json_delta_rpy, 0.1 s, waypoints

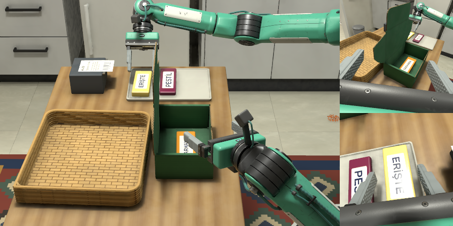R 776 -310 69, 3 72 -69, 100 -5 0, 72. L 587 336 281, 44 -87 -20, -90 -44 -9, 110. Base. Camera 674 1293 999, 0 -82 -57, -100 0 -1

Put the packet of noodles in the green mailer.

{"right": {"position": {"x": 0.1, "y": 16.0, "z": -40.0}, "rotation": {"roll": 0.2, "pitch": 0.1, "yaw": 0.5}}, "left": {"position": {"x": 0.5, "y": -0.5, "z": 0.3}, "rotation": {"roll": 0.1, "pitch": -0.1, "yaw": 0.0}}, "base": {"forward": 0.0, "left": -0.8, "turn_left": 0.1}}
